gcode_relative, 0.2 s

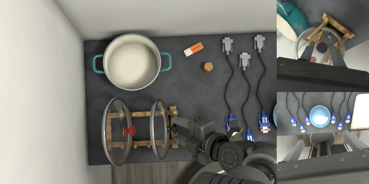R 457 -110 284, 0 0 -100, 0 -100 0, 110. L 519 276 115, 36 50 -79, -91 2 -41, 46. Camera 582 375 974, 7 -2 -100, -20 -98 0

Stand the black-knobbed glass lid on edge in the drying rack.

T2 G91 G1 X-6.4 Y-19.6 Z18.8
